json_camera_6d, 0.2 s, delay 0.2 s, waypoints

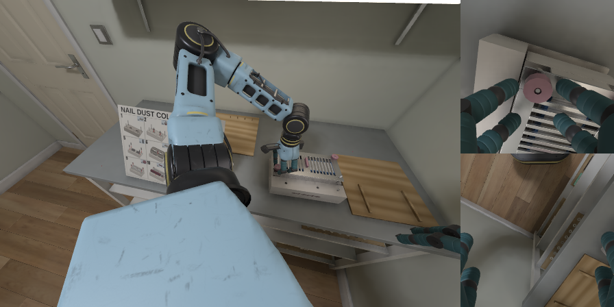R 348 193 233, 0 66 75, -30 -72 63, 112, tips 19 -66 131, 19 66 131, -19 66 131, -19 -66 131. L 201 47 592, 9 65 76, -12 -75 65, 32, tips 19 24 132, 19 -24 131, -19 -24 131, -19 24 131. Base. Head 72 49. Camera 578, 0 -66 -75
{"right": {"position": [0.348, 0.193, 0.233], "rotation": [-0.953, 0.229, -0.200, -0.304, -0.716, 0.628], "gripper": 0.112, "thumb": [0.019, -0.066, 0.131], "index": [0.019, 0.066, 0.131], "middle": [-0.019, 0.066, 0.131], "ring": [-0.019, -0.066, 0.131]}, "left": {"position": [0.201, 0.047, 0.592], "rotation": [-0.990, 0.144, -0.012, -0.117, -0.749, 0.653], "gripper": 0.032, "thumb": [0.019, 0.024, 0.132], "index": [0.019, -0.024, 0.131], "middle": [-0.019, -0.024, 0.131], "ring": [-0.019, 0.024, 0.131]}, "base": [0.000, 0.000, 0.000], "head": [1.262, 0.851]}

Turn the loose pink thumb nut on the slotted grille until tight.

{"right": {"position": [0.348, 0.193, 0.233], "rotation": [-0.953, 0.229, -0.199, -0.304, -0.717, 0.627], "gripper": 0.112, "thumb": [0.019, -0.066, 0.131], "index": [0.019, 0.066, 0.131], "middle": [-0.019, 0.066, 0.131], "ring": [-0.019, -0.066, 0.131]}, "left": {"position": [0.190, 0.036, 0.602], "rotation": [-0.347, 0.759, -0.550, -0.937, -0.262, 0.230], "gripper": 0.032, "thumb": [0.019, 0.024, 0.131], "index": [0.019, -0.024, 0.131], "middle": [-0.019, -0.024, 0.131], "ring": [-0.019, 0.023, 0.131]}, "base": [0.000, 0.000, 0.000], "head": [1.261, 0.851]}
